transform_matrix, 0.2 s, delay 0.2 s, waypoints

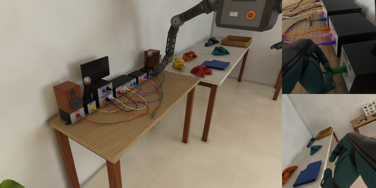R 345 -99 369, 8 89 -44, 99 -2 15, 9, tips 18 30 106, 18 64 108, 7 43 75, -10 40 66. L -168 680 31, -14 48 -87, 93 35 4, 0, tips 17 -37 106, 20 -55 107, 7 -44 67, -10 -42 60. Base. Camera -1373 -566 726, 57 68 -46, 76 -65 -1
right matrix: -0.129 0.988 0.084 0.345 0.449 -0.017 0.894 -0.099 0.884 0.153 -0.441 0.369; gripper: 0.009; thumb: 0.018 0.030 0.106; index: 0.018 0.064 0.108; middle: 0.007 0.043 0.075; ring: -0.010 0.040 0.066
left matrix: -0.326 0.934 -0.144 -0.168 0.804 0.354 0.477 0.680 0.497 0.040 -0.867 0.031; gripper: 0.000; thumb: 0.017 -0.037 0.106; index: 0.020 -0.055 0.107; middle: 0.007 -0.044 0.067; ring: -0.010 -0.042 0.060
base: 0.000 0.000 0.000

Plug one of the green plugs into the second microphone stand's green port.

right matrix: -0.123 0.989 0.082 0.345 0.449 -0.018 0.893 -0.098 0.885 0.147 -0.442 0.369; gripper: 0.010; index: 0.017 0.064 0.108; ring: -0.010 0.041 0.065
left matrix: -0.325 0.935 -0.143 -0.165 0.805 0.353 0.476 0.655 0.496 0.039 -0.867 0.070; gripper: 0.010; thumb: 0.017 -0.030 0.107; index: 0.018 -0.063 0.108; middle: 0.007 -0.044 0.074; ring: -0.010 -0.041 0.066
